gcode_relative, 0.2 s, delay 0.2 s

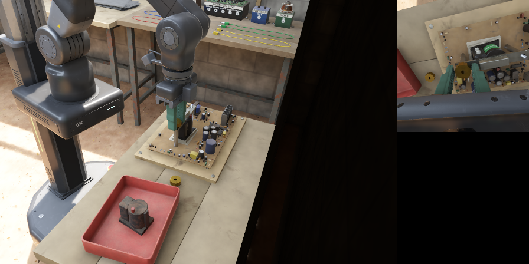R 531 -16 945, 0 0 -100, -13 99 0, 30. Camera 922 -502 1375, -44 67 -59, 81 59 6

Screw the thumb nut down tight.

G91 G1 X0.0 Y0.0 Z0.0 A0.1 B0.0 C25.0 S30.7
